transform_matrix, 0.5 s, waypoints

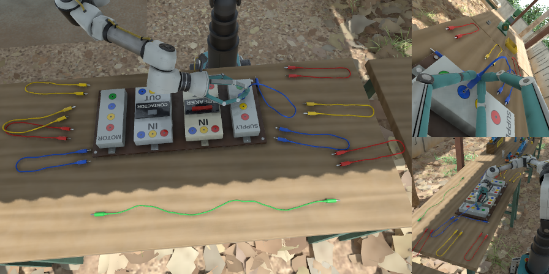R 518 9 87, -2 93 -36, 97 10 20, 6, tips 0 -14 199, 5 5 198, -5 5 198. Base. Camera 1069 -156 876, -44 2 -90, 8 100 -2
matrix: -0.227 0.974 -0.021 0.518 0.343 0.100 0.934 0.009 0.912 0.205 -0.356 0.087; gripper: 0.006; thumb: 0.000 -0.014 0.199; index: 0.005 0.005 0.198; middle: -0.005 0.005 0.198
base: 0.000 0.000 0.000

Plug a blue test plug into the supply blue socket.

matrix: -0.226 0.974 -0.022 0.519 0.342 0.100 0.934 -0.006 0.912 0.204 -0.356 0.084; gripper: 0.000; thumb: 0.000 -0.004 0.196; index: -0.004 -0.003 0.194; middle: 0.003 -0.002 0.195
base: 0.000 0.001 0.000
